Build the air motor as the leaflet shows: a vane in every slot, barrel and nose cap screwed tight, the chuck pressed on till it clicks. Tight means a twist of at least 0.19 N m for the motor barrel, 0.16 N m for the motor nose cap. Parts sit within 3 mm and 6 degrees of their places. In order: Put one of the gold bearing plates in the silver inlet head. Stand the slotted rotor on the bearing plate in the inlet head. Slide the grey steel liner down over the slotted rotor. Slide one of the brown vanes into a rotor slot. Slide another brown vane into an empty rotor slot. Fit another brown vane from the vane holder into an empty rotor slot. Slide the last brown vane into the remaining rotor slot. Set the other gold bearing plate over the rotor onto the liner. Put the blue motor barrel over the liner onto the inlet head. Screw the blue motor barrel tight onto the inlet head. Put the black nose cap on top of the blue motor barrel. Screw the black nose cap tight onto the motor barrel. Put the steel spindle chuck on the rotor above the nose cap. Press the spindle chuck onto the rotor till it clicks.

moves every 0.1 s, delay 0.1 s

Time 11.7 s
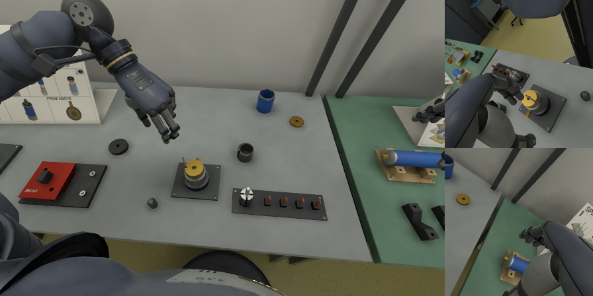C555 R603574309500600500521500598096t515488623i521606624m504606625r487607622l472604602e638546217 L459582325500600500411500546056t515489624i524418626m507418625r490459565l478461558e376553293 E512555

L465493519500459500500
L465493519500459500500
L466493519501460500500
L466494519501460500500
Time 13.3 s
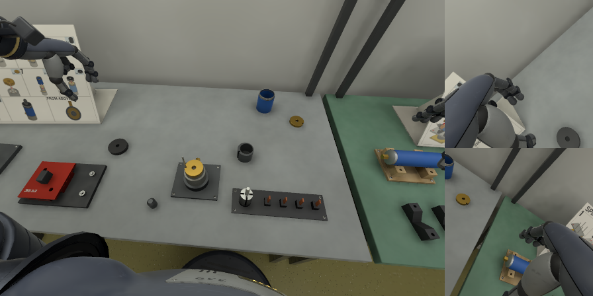C555 R603574309500600500521500598096t515488623i521606624m504606625r487607622l472604602e638546217 L415574349501600500479500402056t515489624i524418626m507418625r490459566l479461559e364545262 E512555

B499500501
B491500507
B477500519
B462499531
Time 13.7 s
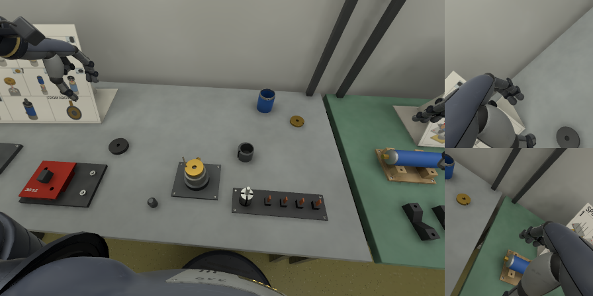C555 R603575308500600500521501598096t515488623i521606624m504606625r487607622l472604602e637546215 L415574349501600499479499402056t515489624i524418626m507418625r490459566l479461559e363545258 E512555

R497497494 L496497493 B451498541
B445498545
R499499499 B445498544
B452498539
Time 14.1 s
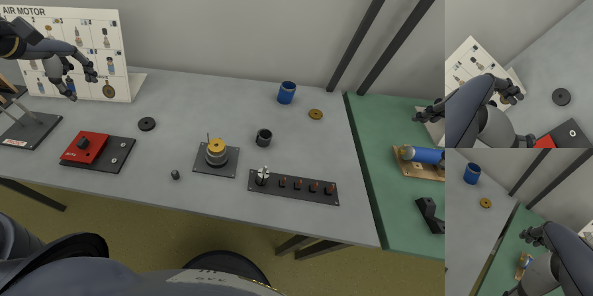C555 R603574309500600500521500598096t515488623i521606624m504606625r487607622l472604602e638546217 L415574349501600500479500402056t515489624i524418626m507418625r490459566l479461559e364545257 E512555

B463499530
B478499516
R502502502 L503501504
hold
